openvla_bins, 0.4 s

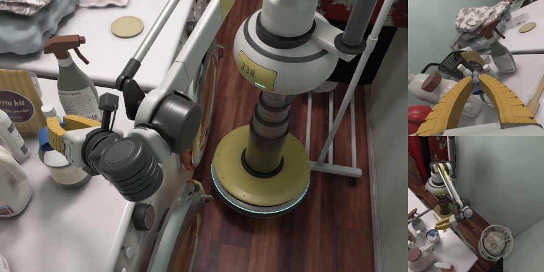R -275 -24 756, -66 -28 70, 75 -16 64, 11. Camera 1812, 0 -60 -80

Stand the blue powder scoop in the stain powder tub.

117 126 139 173 134 92 7
